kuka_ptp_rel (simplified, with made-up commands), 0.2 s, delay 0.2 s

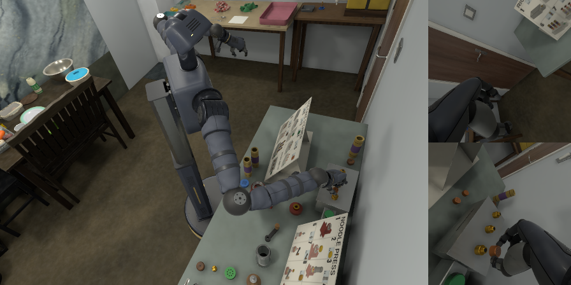R joints -22 68 10 100 73 -38 -46, 473 -507 980, 26 -32 -91, 77 64 -1, 9, tips 15 30 124, 16 65 125, 7 45 64, -10 42 58, -22 41 52. L joints 47 110 -51 138 67 -42 7, 400 398 1172, 22 36 -91, -85 53 0, 32, tips 15 -15 124, 15 -79 126, 6 -43 74, -10 -41 66, -22 -39 59. Torso joints 839. Base. Camera -28 -922 1963, 8 67 -74, 95 -28 -15

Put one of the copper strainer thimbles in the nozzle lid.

R: PTP_REL {A1 1.12, A2 -0.20, A3 -0.90, A4 -0.44, A5 -0.14, A6 -0.23, A7 -0.09}
R: GRIP(0.0)
L: PTP_REL {A1 -0.15, A2 -0.45, A3 0.17, A4 -0.33, A5 0.00, A6 -0.26, A7 -0.11}
L: GRIP(31.4)
